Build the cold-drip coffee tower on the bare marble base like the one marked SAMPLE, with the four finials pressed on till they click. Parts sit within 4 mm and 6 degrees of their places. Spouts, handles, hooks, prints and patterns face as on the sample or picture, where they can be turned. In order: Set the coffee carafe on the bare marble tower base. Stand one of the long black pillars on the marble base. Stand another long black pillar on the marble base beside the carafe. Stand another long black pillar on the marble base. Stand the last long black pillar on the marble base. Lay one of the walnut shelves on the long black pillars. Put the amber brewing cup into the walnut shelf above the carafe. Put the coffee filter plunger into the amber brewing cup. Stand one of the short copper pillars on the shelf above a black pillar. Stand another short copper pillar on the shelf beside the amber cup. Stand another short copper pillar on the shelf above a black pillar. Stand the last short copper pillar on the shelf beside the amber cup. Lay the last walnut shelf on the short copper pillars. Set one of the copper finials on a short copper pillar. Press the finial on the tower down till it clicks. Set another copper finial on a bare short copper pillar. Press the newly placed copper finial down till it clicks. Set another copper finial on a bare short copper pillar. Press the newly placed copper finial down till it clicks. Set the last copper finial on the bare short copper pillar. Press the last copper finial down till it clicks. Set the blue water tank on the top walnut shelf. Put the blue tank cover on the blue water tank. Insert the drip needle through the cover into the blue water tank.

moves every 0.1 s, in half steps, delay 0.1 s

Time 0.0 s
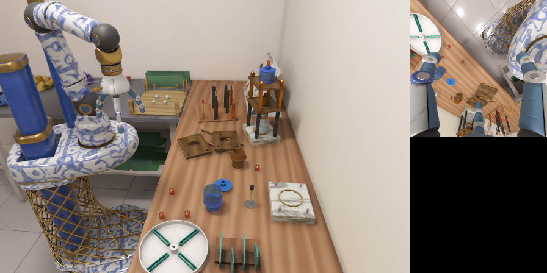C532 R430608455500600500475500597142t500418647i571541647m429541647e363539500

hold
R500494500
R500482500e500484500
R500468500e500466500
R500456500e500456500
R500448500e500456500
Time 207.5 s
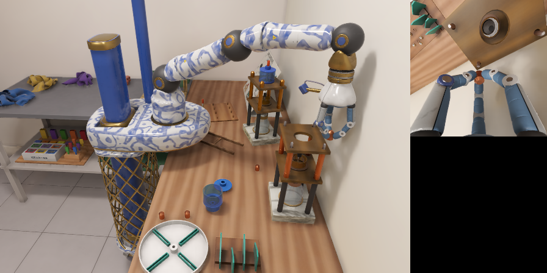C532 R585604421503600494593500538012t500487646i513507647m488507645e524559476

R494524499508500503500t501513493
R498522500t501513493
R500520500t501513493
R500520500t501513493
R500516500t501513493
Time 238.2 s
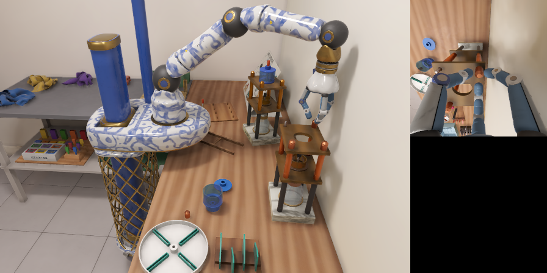C532 R587607452500600500581500442022t500482647i516510647m483510647e525545504

Rt500506500i495497500m504497500
Rt500505500i496497500m505498500
Rt500505498i494496497m507497497
R500500500t500515492i481489488m519489488
R500506500t500500501i500500501m501499500
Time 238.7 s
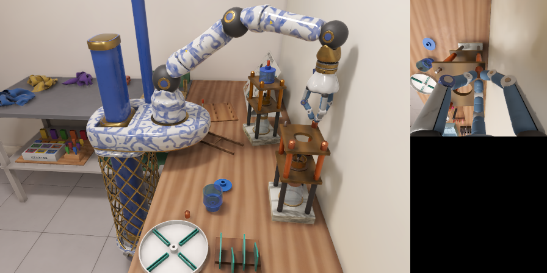C532 R587607452500600500581500442000t500492644i506503644m493504643e525545504

R500514500t500496502i504503503m496502503
R500520500i505503503
R502528500i506504504
R502532498i508505506
R500534498i511507508
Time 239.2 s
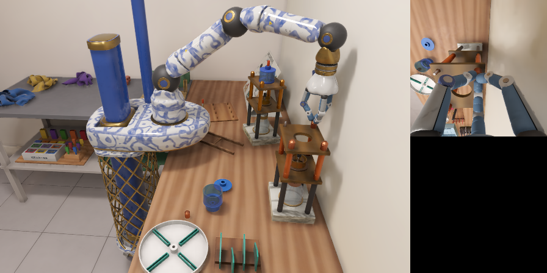C532 R587609452501600499582499442003t500487646i503501640m488506647e525545505

R500534498t500504498i505504505m506498497
Rt500506497i503502504m508497496
hold
Rt500505498
R500528498t500504499i502501504m506497498
R500518498t500501499i500500501m502499499
R500504498t500499500i500500501m499500500
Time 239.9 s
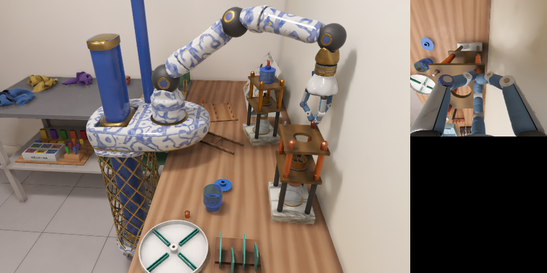C532 R587609452501600499582499442003t500488646i503501639m488506646e525545505

R498476498t500500499i500499500m499500500
R492450497t500499500i501500500e495492495
R471440492500504500500t500496500i506504502m497502500e486480502
R448452486500508500500t500490501i514509505m492506501
R422476478500512500500t500490501i515509506
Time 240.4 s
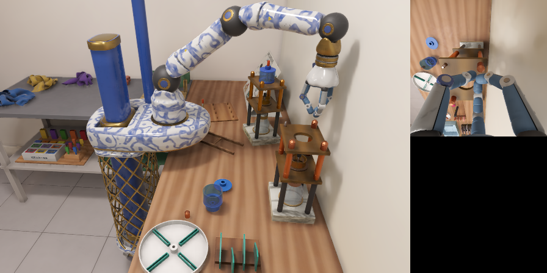C532 R581599450501600500580499440013t500483646i508505641m484508646e521541505

R403502473500516502500i511507505
R397524472502518502500t500497500i507504503
R399536470500520500500m499501500
R403544471500522500500
R407548474500522502500
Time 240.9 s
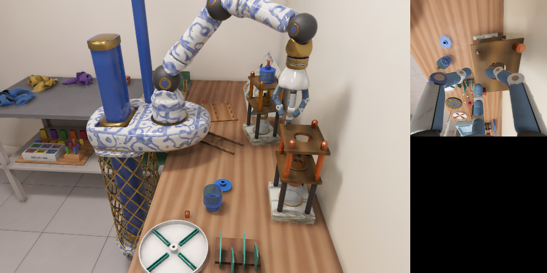C532 R555605443501600500569499427032t500476646i520512646m479512647e508529508

R407554474500524502500e480486501
R409554474500524502500e486492498
R411558474500524502500e491494493
R413560475500526500500e494498487
R413562475500526500500
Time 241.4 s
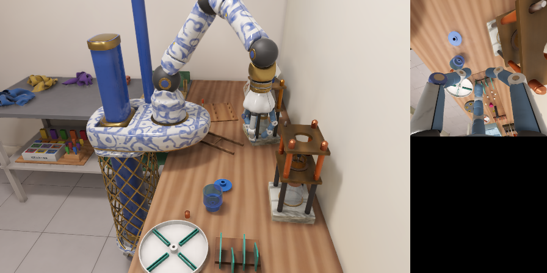C532 R533619437500600500553500415032t500476646i521512646m479512647e504527506

R415562477498524502500
R416566477498524502500
R416570477500526502500
R419572475500524502500
R421572476500524500500
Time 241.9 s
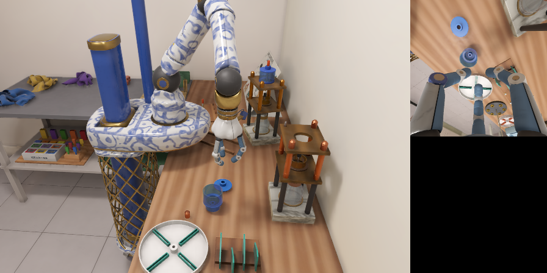C532 R508639430500600500529500404032t500476646i521512646m479512647e506530496

R422574478500522500500e513528441
R424578480498522500500e512534435
R428582481498520502500
R432582482500518502500
R442580483500516500500
